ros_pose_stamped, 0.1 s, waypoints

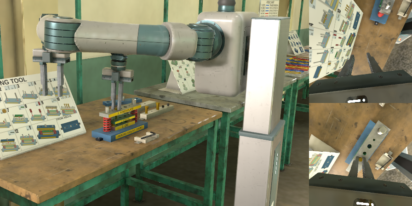R 510 36 126, 4 2 -100, -96 -28 -4, 14. L 614 323 229, 0 0 -100, -96 -28 0, 49. Base. Camera -402 1490 579, 43 -87 -24, -89 -45 3
right_pose: {position: {x: 0.5097, y: 0.0362, z: 0.1262}, orientation: {x: -0.800, y: 0.599, z: -0.012, w: 0.019}}
right_gripper: {position: 0.0144}
left_pose: {position: {x: 0.6139, y: 0.3235, z: 0.2292}, orientation: {x: -0.801, y: 0.598, z: 0.001, w: 0.001}}
left_gripper: {position: 0.0491}
base: {forward: 0.0000, left: 0.0000, turn_left: 0.000}

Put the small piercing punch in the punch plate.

right_pose: {position: {x: 0.5104, y: 0.0371, z: 0.1252}, orientation: {x: -0.800, y: 0.599, z: -0.015, w: 0.022}}
right_gripper: {position: 0.0473}
left_pose: {position: {x: 0.6140, y: 0.3229, z: 0.2293}, orientation: {x: -0.802, y: 0.598, z: 0.000, w: 0.001}}
base: {forward: 0.0002, left: 0.0002, turn_left: -0.001}
